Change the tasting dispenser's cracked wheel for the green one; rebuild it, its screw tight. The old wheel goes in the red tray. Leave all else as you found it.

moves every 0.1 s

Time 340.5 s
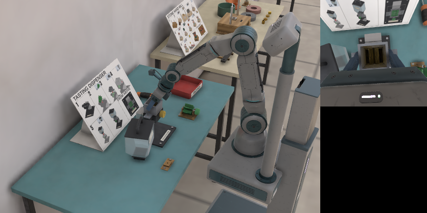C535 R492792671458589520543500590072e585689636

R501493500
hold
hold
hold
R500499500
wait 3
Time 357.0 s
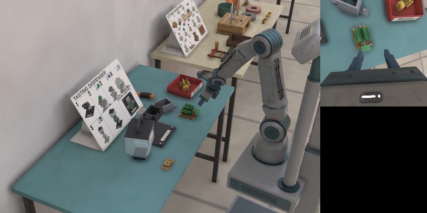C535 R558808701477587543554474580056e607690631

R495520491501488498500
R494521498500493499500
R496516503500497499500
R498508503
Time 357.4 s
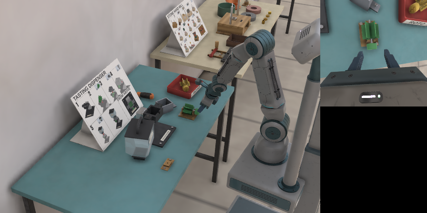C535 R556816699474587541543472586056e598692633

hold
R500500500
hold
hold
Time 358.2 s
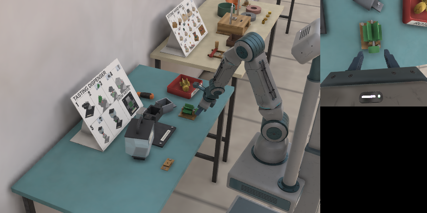C535 R553822701473587541542472587056e588696634

R493520510
R494515507
R497508504
hold
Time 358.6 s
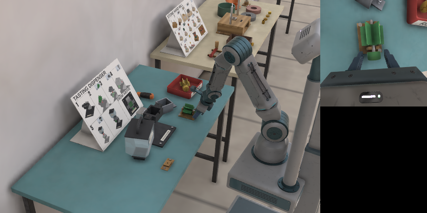C535 R551828704473587541542472587056e579701636

hold
R501500500500500501460
R500500500500500501460
R500500500500500500460
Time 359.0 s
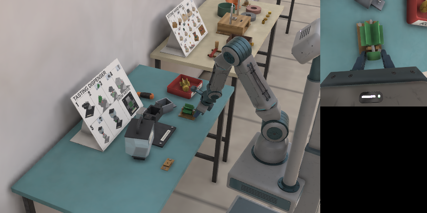C535 R551828704473587541542473587033e578702636

R500500500500500500467
hold
hold
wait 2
R500492500
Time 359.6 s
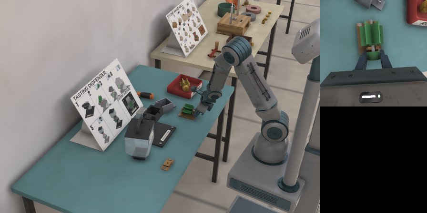C535 R551828704473587541542473587033e578702637

R500484499
R500476496
R500472492
R499470481
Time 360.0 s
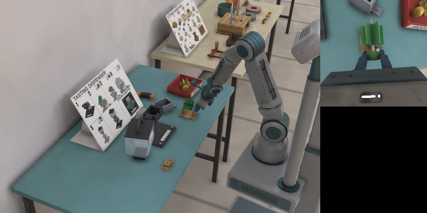C535 R551818701473587541542472586033e591695635

R497472468
R493472458
R489471454
R483468457
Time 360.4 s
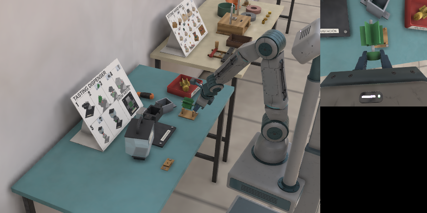C535 R547805684472587542542472586033e609689626

R476466460499500499500
R469466465
R463468470499499500500
R456473476
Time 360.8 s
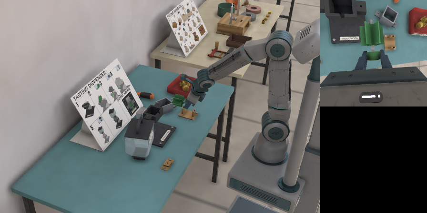C535 R533790670473587541542472587033e616687621

R451479481
R448489487
R449499493499500501500e460509507
R458509497
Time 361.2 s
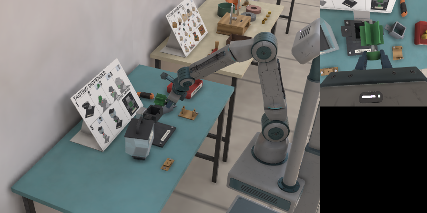C535 R511787665473587540542473587033e602690623

R470516500
R484517499
R494515500
R500508501
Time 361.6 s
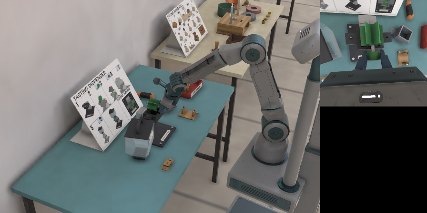C535 R505794665472587540542473587033e592693624

R501503500
R501500500
hold
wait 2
R500504501500501499500
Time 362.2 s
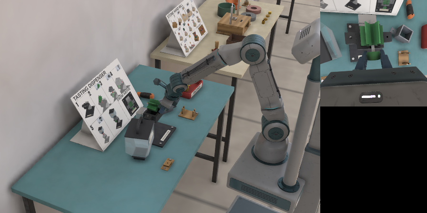C535 R505794665472587540542473587033e592693624

R499509502
R499513502500500499500
R500515501
R500514500
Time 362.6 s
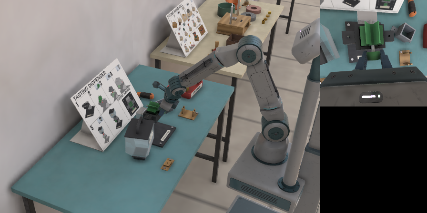C535 R505799666474588540542473587033e588695625

R500511500
R500509500
R500508500
hold
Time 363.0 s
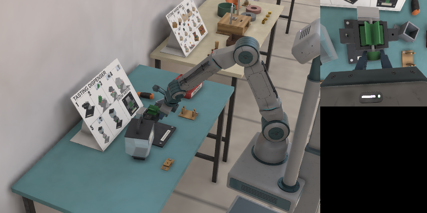C535 R505804666474588540542473587033e586696625

hold
hold
R500500500
R500500500500500500523
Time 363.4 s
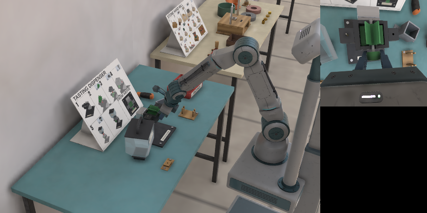C535 R505804666474588540542473587033e585696625

hold
hold
hold
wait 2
R502494497
